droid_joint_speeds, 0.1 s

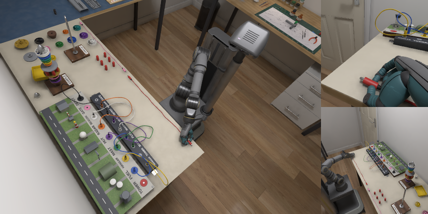R joints -25 -28 16 135 15 20 45, 320 285 -2, 1 64 -77, 100 -1 0, 2, tips 15 28 89, 15 48 91, 6 37 55. Torso joints 231. Base. Camera 805 411 987, -43 -33 -84, -75 65 13

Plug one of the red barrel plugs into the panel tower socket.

[0.13, 0.00, 0.07, -0.41, -0.29, 0.40, -0.16, 1.00, -0.002, 0.003, 0.010, 0.000, 0.000, 0.000, 0.000, 0.010, -0.009, 0.000, 0.000, 0.000, 0.00]
